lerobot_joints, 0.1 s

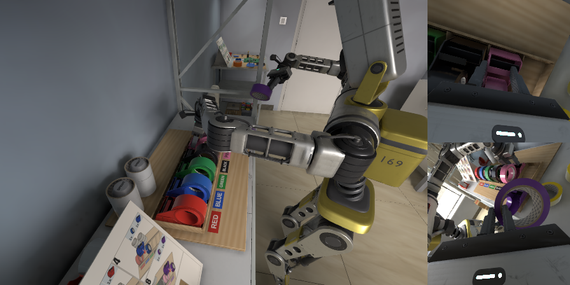R joints 108 82 -101 102 151 -69 -46, 408 -251 260, 11 88 -46, 88 -31 -37, 17. L joints 92 20 -100 70 78 -76 81, 596 126 76, 28 11 -95, 47 -88 3, 49. Torso joints 448. Base. Camera 115 680 605, 45 -67 -59, -83 -56 1
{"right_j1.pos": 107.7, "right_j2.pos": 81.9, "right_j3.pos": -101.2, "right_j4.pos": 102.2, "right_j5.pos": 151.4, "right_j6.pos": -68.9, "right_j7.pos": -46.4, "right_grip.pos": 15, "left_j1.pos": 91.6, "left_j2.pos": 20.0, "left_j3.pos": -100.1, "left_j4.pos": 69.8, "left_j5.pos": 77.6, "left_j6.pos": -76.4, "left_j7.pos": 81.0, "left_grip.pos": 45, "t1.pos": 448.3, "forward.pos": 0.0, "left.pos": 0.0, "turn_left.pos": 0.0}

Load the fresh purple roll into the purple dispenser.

{"right_j1.pos": 107.7, "right_j2.pos": 82.0, "right_j3.pos": -101.2, "right_j4.pos": 102.2, "right_j5.pos": 151.4, "right_j6.pos": -68.9, "right_j7.pos": -46.5, "right_grip.pos": 0, "left_j1.pos": 91.5, "left_j2.pos": 20.0, "left_j3.pos": -100.1, "left_j4.pos": 69.8, "left_j5.pos": 77.6, "left_j6.pos": -76.4, "left_j7.pos": 81.0, "left_grip.pos": 55, "t1.pos": 448.5, "forward.pos": 0.0, "left.pos": 0.0, "turn_left.pos": 0.0}
